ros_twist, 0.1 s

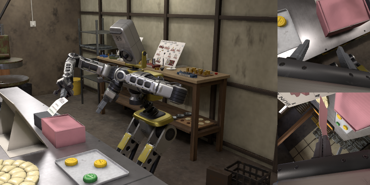R 518 -13 223, 52 81 -26, -49 4 -87, 0. L 418 214 195, 47 -33 -82, -57 -82 0, 75. Base. Camera 1215 1656 703, -57 -78 -25, -81 59 0

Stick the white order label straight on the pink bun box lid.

right_twist: {linear: {x: 0.000, y: 0.000, z: 0.000}, angular: {x: 0.00, y: 0.00, z: 0.00}}
right_gripper: {position: 0.000}
left_twist: {linear: {x: 0.000, y: 0.000, z: 0.000}, angular: {x: 0.00, y: 0.00, z: 0.00}}
left_gripper: {position: 0.075}
cmd_vel: {linear: {x: 0.000, y: 0.000}, angular: {z: 0.00}}
